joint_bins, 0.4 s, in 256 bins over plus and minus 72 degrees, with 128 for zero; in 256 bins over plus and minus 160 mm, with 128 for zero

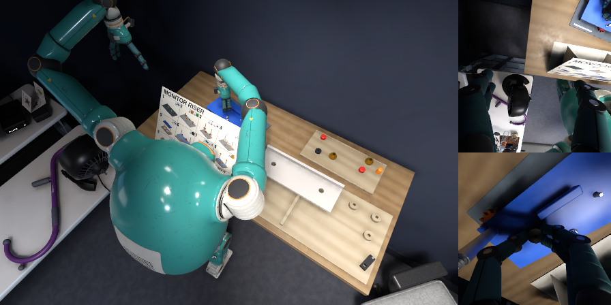R joints 106 6 -83 42 -83 83 15, 532 111 908, 0 0 -100, -74 -67 0, 17, tips 0 -17 144, 12 17 146, -12 16 146. L joints 148 104 -102 104 -61 115 -58, 332 410 1216, -1 -1 -100, 0 -100 1, 126, tips 0 75 145, 12 -74 147, -12 -74 147. Torso joints 466. Base. Camera -220 -358 1876, 46 28 -84, 48 -88 -3

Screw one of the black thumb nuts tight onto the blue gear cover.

129 129 126 130 130 127 213 4 128 129 128 128 127 128 128 127 127 128 128 128 128 128 128 128 255 128 128 128 128 128 128 128 128 128 128 128 128 128
